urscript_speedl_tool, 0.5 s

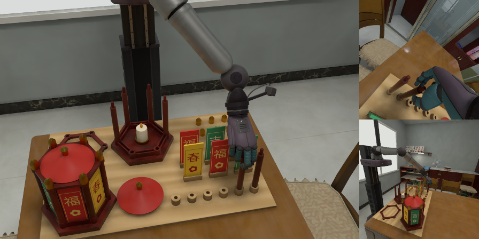R 185 802 753, 0 100 1, 19 1 -98, 24, tips 15 26 124, 24 64 126, 6 66 125, -10 40 66, -21 39 59. Base. Camera 1756, 0 65 76, 100 0 0

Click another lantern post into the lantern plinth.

speedl(in_tool([-0.001, 0.000, 0.053, -0.01, 0.01, 0.00]), a=5)
rq_move(255)
set_thumb([-0.001, 0.013, 0.000])
set_index([0.000, -0.018, 0.000])
set_middle([0.000, -0.015, 0.000])
set_ring([0.000, 0.000, 0.000])
set_little([0.000, 0.000, 0.000])
set_base([0.000, 0.000, 0.000])
